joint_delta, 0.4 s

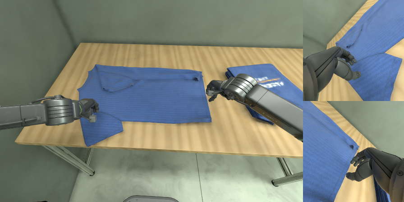R joints 46 55 -57 108 -143 63 -127, 561 -236 81, 7 5 -100, 100 0 7, 28, tips 12 19 105, 18 60 106, 3 60 106, -10 61 102, -24 62 92. L joints 91 73 -118 132 30 -57 82, 438 255 74, 2 0 -100, -100 0 -2, 29, tips 12 -19 105, 17 -60 105, 4 -60 105, -11 -61 102, -23 -62 92. Torso joints 711. Base. Head 3 52. Camera 129 4 574, 62 3 -78, 5 -100 0

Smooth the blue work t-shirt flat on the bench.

R450539480616453557573499t500501500i500500500m500499500r500500500l500500500 L472541452588410462554501t500500500i500500500m500500500r500500500l500500500 B500500500
